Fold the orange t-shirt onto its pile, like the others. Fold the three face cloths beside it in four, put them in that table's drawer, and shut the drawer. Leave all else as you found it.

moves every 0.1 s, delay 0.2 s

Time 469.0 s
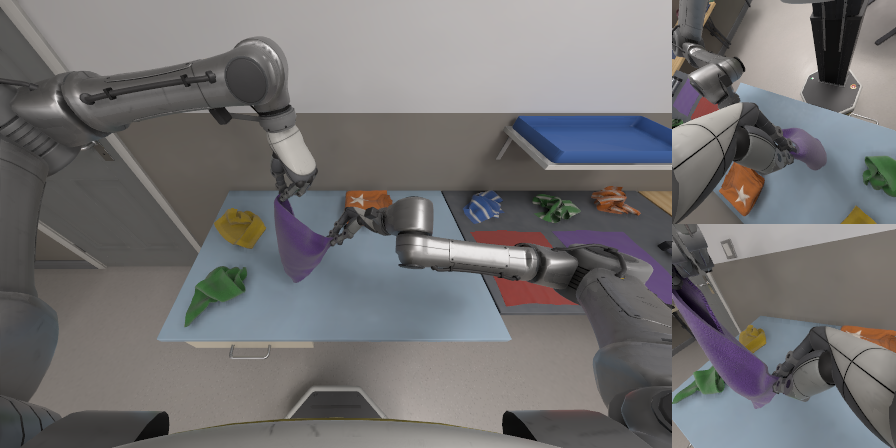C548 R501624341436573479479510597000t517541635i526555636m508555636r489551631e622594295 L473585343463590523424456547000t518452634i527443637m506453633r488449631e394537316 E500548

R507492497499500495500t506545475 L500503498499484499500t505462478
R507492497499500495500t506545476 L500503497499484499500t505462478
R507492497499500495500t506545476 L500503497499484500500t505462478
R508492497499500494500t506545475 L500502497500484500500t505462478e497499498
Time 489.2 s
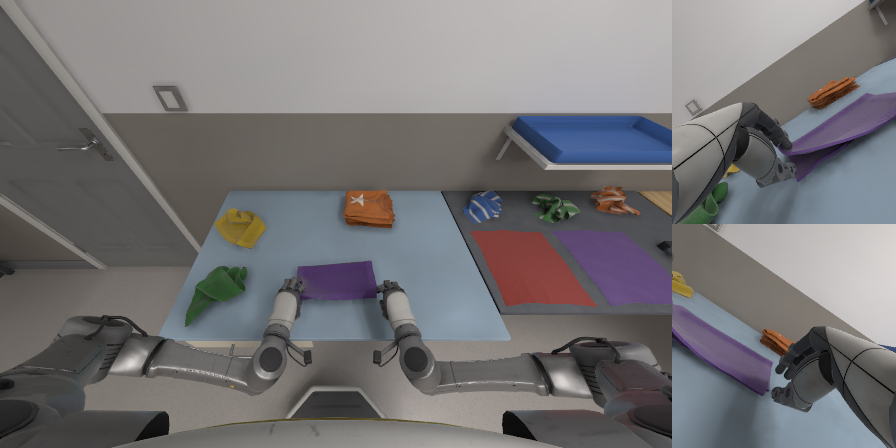C548 R538673321490581558496441581020t516532634i525568636m506569635r489569631e626619261 L473673321510581558496559419032t516467634i525431635m506407637r489403633e385620272 E500548

hold
hold
Lr500499500
hold
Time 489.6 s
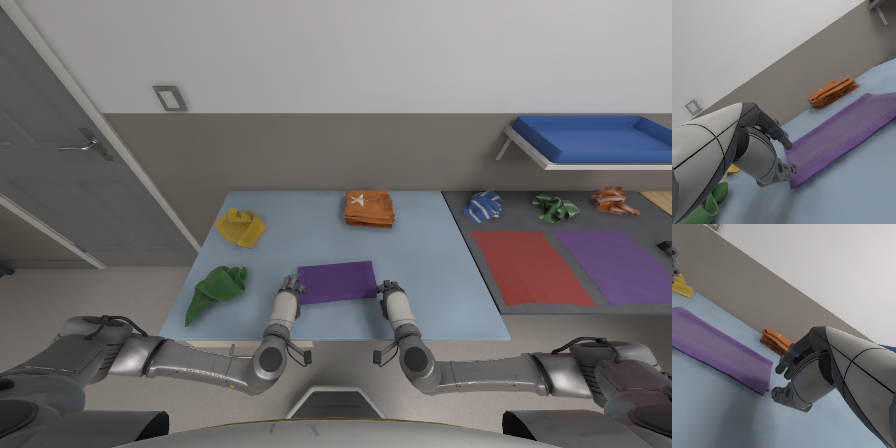C548 R538673321490581558496441581020t516532634i525568636m506569635r489569631e626619261 L473673321510581558496559419038t516467634i525431635m506395635r489394631e385620272 E500548

hold
R499496502498497499500t500497500i500503500m500503500r500503500 L499496500498503501500t499504500i500496500m500503500r500503500
R498492506495494498500t499496500i500504500m500504500r500504500 L498492500496506502500m500507500r500507500
R496487509492492498500 L497489501493510502500m500510500r500510500e484475514
R495485510491490498500 L496487502492512502500i500499501m500511501r500511500e481468517
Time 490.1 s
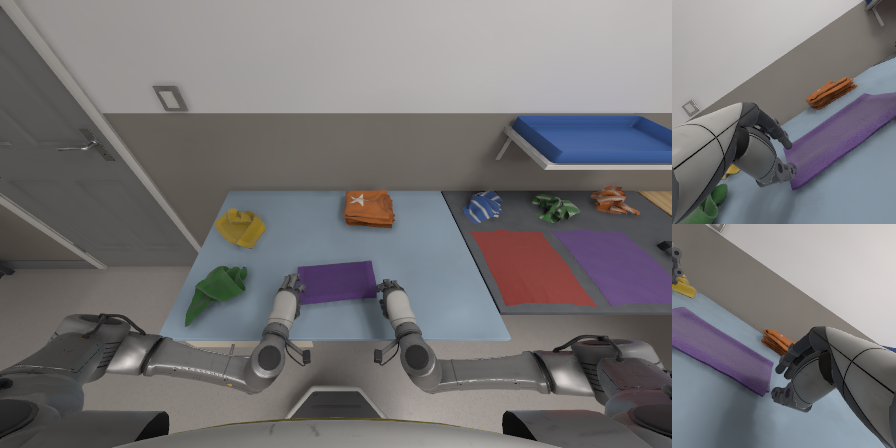C548 R538672323489583555492444582024t515530634i525571636m506571635r489571631e627617263 L473672322511582555492556418041t515470634i525428635m506398635r489396631e382617274 E500548

R493484511490488498500 L496486502491513502500m500511501r500511500
R493485511490488497500 L497486501491513503500m500511500r500511500
R492486512490488497500e506470528 L497487501491513503500m500511500r500511500
R490488512490488498500e503470529 L497489502491513502500m500511500r500511500
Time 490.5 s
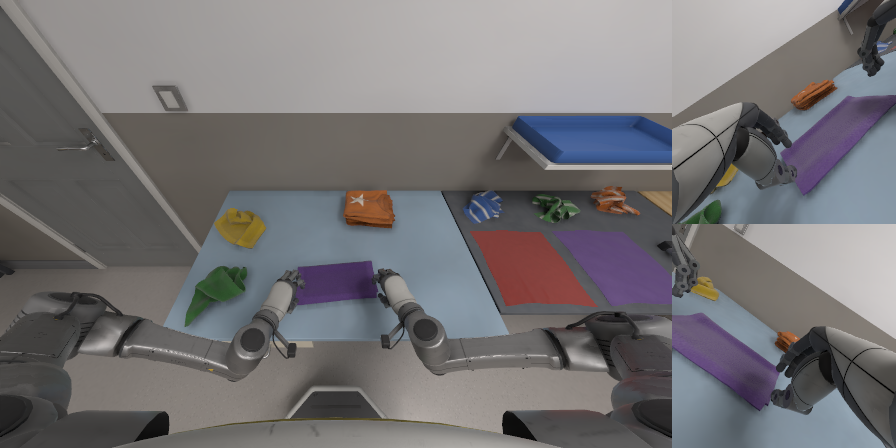C548 R535667327484590541476457587028t515529634i525572636m506573635r489573631e632606271 L472667322517589542475545414036t515471634i525427636m506411636r489410631e375603280 E500548

R490489512490488498500e501470529 L498491503491513502500m500511500r500511500
R489491512490488497500 L499493502491513503500t500498499i500502499m500500499r500510500
R488493513492487497500 L500495502493513503500t501488497i499507498m500501499r500506500
R487495513495486496500 L500496502495513503500t500501500i500499500m500503500r499500500
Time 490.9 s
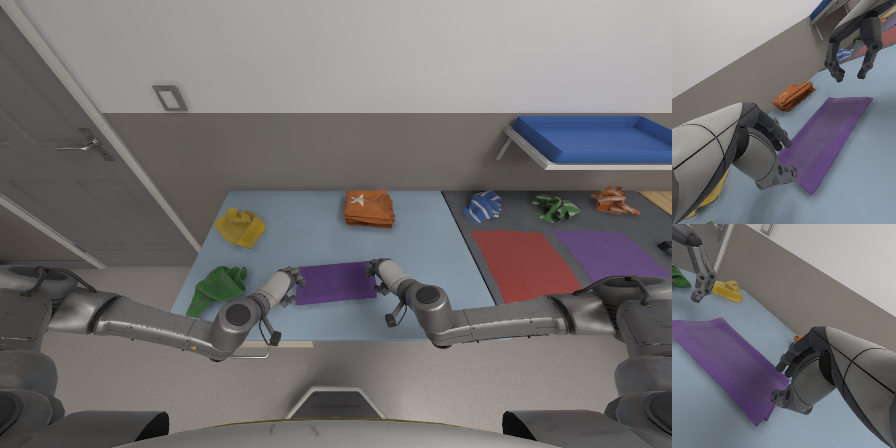C548 R531663331482595526462469587028t515529634i525572636m506573635r489573631e632597280 L471664322520594528459534415030t515471634i525427636m506423636r489422631e371593284 E500548

R486495513496485496500 L500497501496513504500t500499500i500501500m500502500r500501500
R484495513496485496500 L500497502496512504500t500492498i500504499m500505499e502476515
R482496514497485496500 L501497502496512504500t499503501i500498500m500503500
R481496515497485496500 L501498503496513504500t499505501
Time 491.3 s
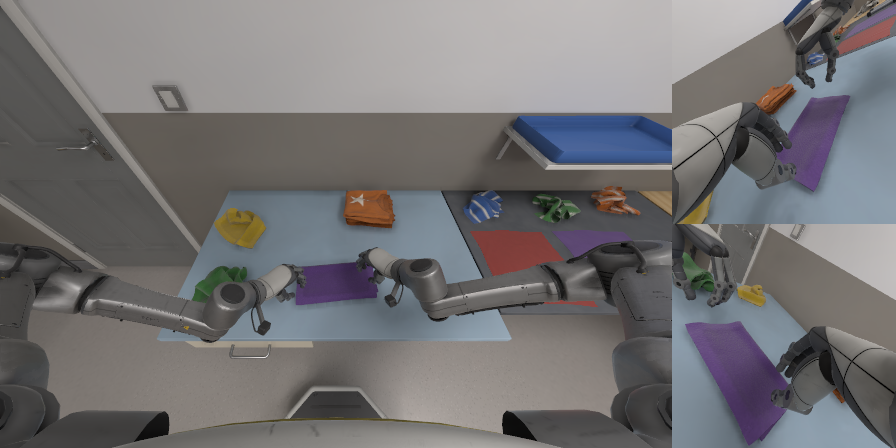C548 R525661337484598514440479578028t515529634i525572636m506573635r489573631e628584295 L471663323519597516440524424022t516466633i525431635m506425635r489426631e369580290 E500548

R480496514496485496500 L501498502496513504500
R479496514496485496500 L501497502497512504500
R478497513497485496500e468471533 L502498502497512504500
R477497512497485496500e464471532 L502498502496513504500
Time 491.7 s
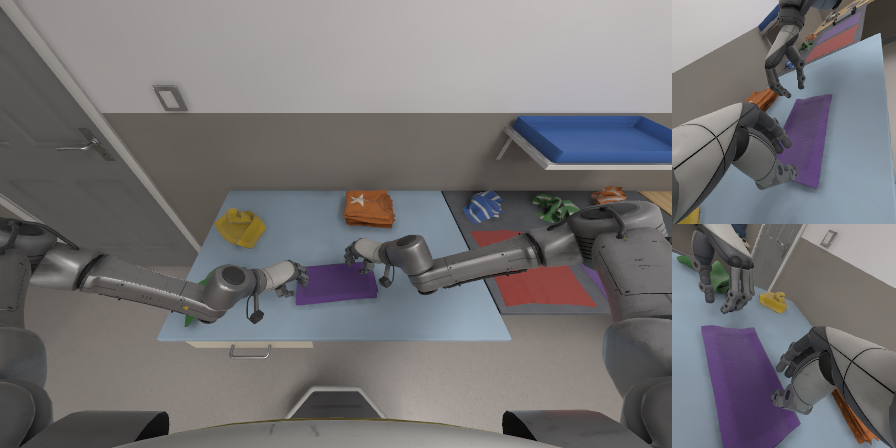C548 R516661343488599505423487563028t515529634i525572636m506573635r489573631e619574307 L472663324515599508426517435027t515471634i525427635m506427635r489427631e371572295 E500548

R476497510497486496500e462469530 L502498502496513504500
R476498509497486496500e458470528 L503499502496513504500
R474498507497485497500e457475524 L503500502497513504500
R473499505498484497500 L503500501498514503500
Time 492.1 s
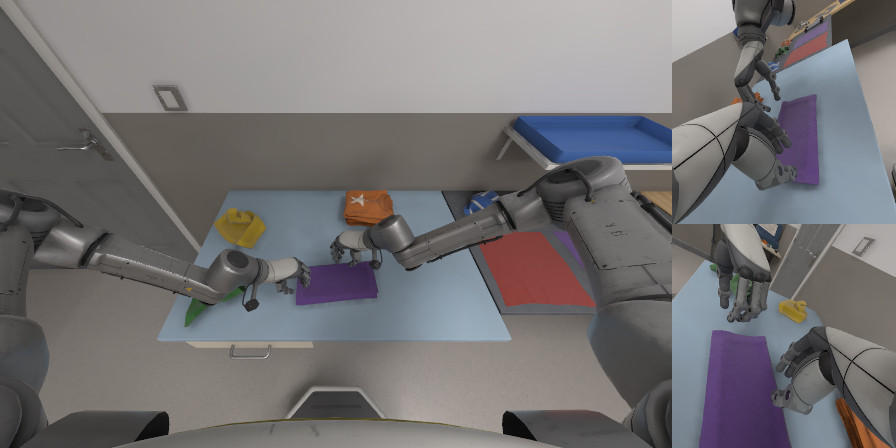C548 R508660347492600499412494548028t515529634i525572636m506573635r489573631e607565317 L472662324511599502415510448027t515471634i525427635m506427635r489427631e374565300 E500548

R470501504500484498500 L504501501499514503500
R467503504500485499500 L505503500499514503500
R466505503500485499500 L505505501499514503500
R467506503500485499500 L506507501499514503500
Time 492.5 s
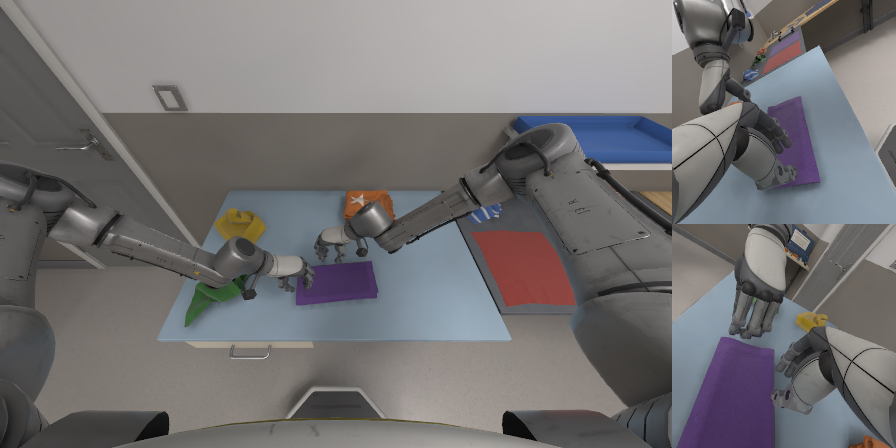C548 R494661349497600495403498524028t515529634i525572636m506573635r489573631e584555327 L474664325505600497405504469027t515471634i525427635m506427635r489427631e382559308 E500548

R470508501500485499500 L506508500499514503500
R474510500500486499500 L507510500499512502500
R479517499500488499500 L507515500500507501500
R483523498500491500500 L507519500
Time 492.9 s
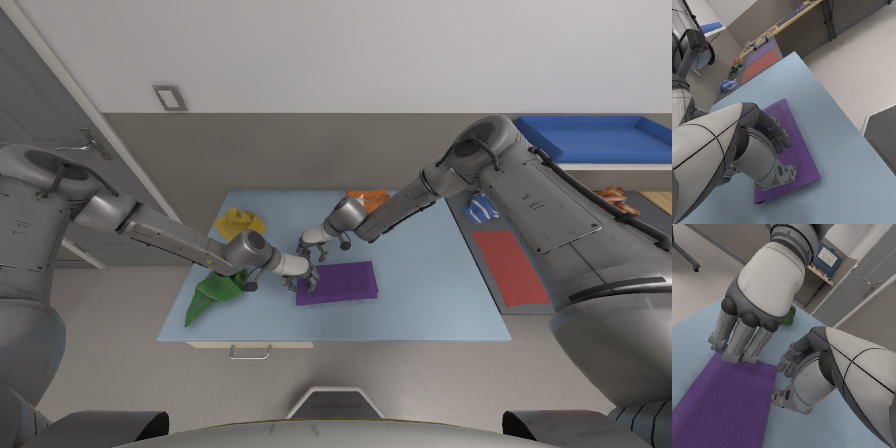C548 R482664350499600494400500504028t515529634i525572636m506573635r489573631e569554330 L476667325501600495401501486027t515471634i525427635m506427635r489427631e388557312 E500548

R488523497501494500500 L506519500
R493519497501497500500 L506515500500500500500
R498510498 L503508499
hold
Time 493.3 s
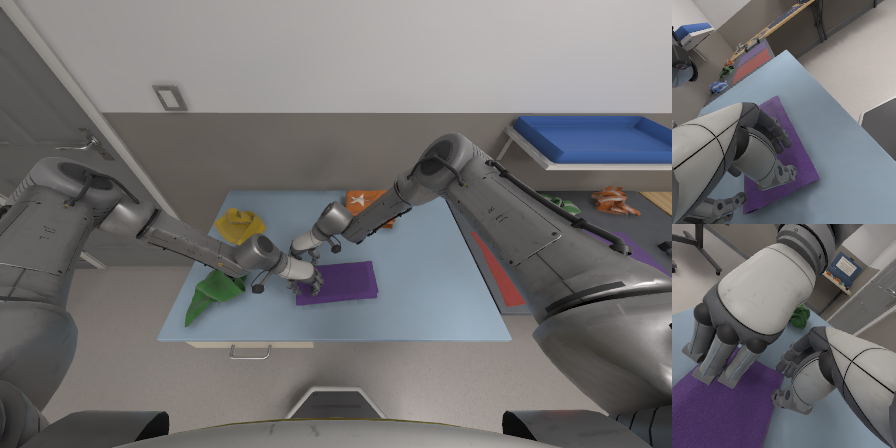C548 R475673350501600495400501492028t515529634i525572636m506573635r489573631e556561330 L478675326501600495401500490027t515471634i525427635m506427635r489427631e392564314 E500548

R501499499 L501499499
hold
R500499499500499500500
hold
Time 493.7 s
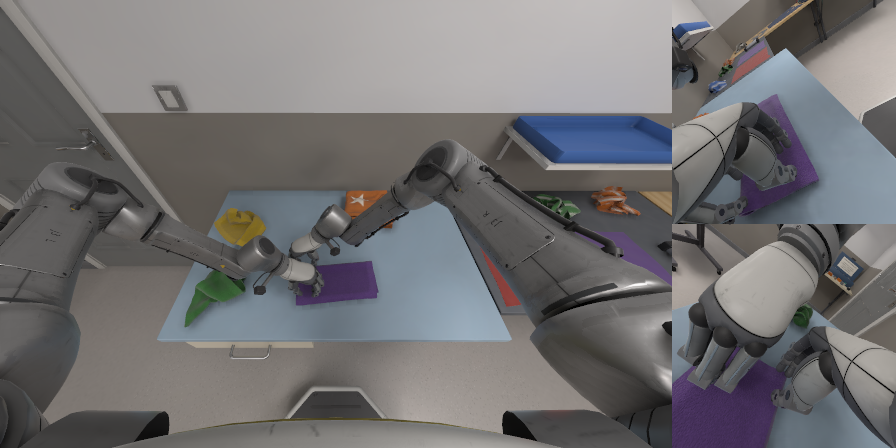C548 R475675350501600495400501492028t515529634i525572636m506573635r489573631e554564329 L478676326501600495401500490027t515471634i525427635m506427635r489427631e392566314 E500548

hold
hold
L502499499
hold
hold
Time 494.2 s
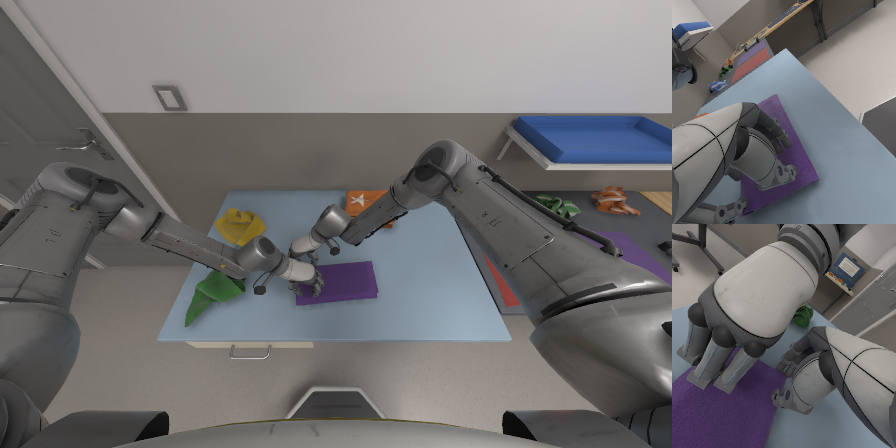C548 R475675350501600495400501491028t515529634i525572636m506573635r489573631e554564329 L478676326501600495401500490027t515471634i525427635m506427635r489427631e392566314 E500548

hold
R501503499 L500503499
R501507498 L500506499
R501509498 L500508499
R501508498 L500507499
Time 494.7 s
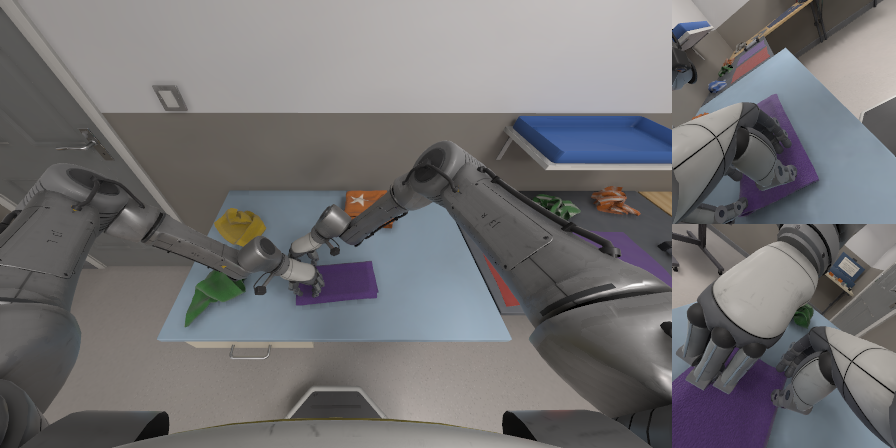C548 R475676350501600495400501491028t515529634i525572636m506573635r489573631e554564329 L478677326501600495401500490027t515471634i525427635m506427635r489427631e393567314 E500548

hold
hold
R501499499
hold
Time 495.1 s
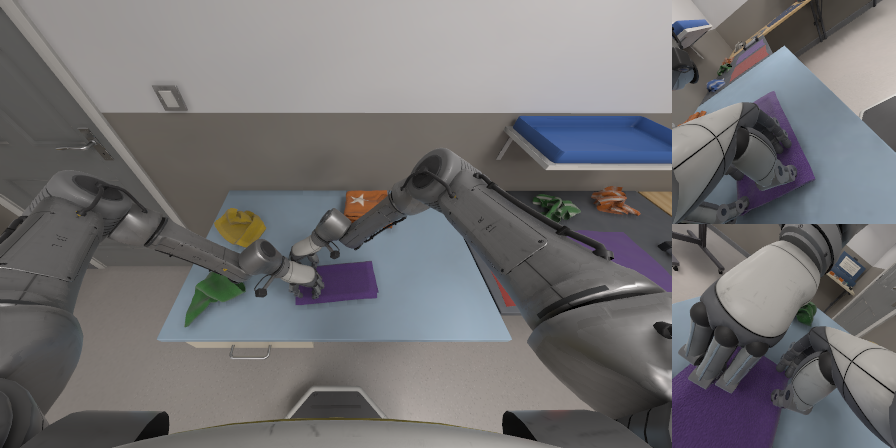C548 R475679350501600495400501491028t515529634i525572636m506572635r489573631e553567328 L478680326501600495400500490027t515471634i525427635m506427635r489427631e393570314 E500548

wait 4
Rm501501501
hold
hold
hold
L500500499
R501500498m499501500 L500501499
R501501498 L501502499
R501502499 L501502499
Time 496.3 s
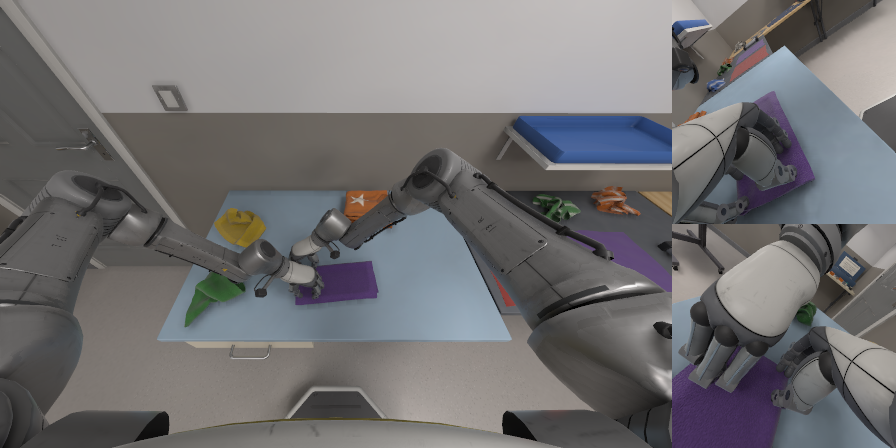C548 R475679350501600495400501491028t515528634i525572636m507573636r489573631e553567329 L478680326501600495401500490027t515471634i525427635m506427635r489427631e392570314 E500548

R501502499 L501502499
R501502499 L501502499
R501502499 L501502499
L501503499
